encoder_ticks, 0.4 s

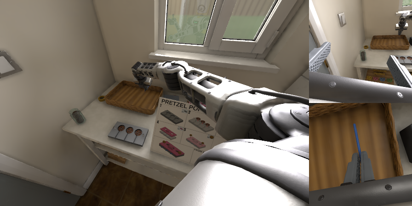R joints 82 21 -106 26 -101 62 67, 667 -378 144, 27 -35 -90, -80 -60 0, 4. L joints -5 38 64 113 113 -87 121, 339 423 423, 77 -63 -7, -61 -71 -35, 110. Torso joints 477. Base. Head -36 42. Camera 108 -49 576, 60 -44 -67, -59 -81 0
2977,2283,839,2347,898,2756,2814,4,1988,2477,2774,3335,3339,1060,3422,110,477,0,0,2048,1637,2526

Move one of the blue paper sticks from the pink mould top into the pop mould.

2984,2160,826,2331,876,2809,2916,6,1988,2477,2775,3335,3339,1060,3422,110,477,0,0,2048,1638,2526
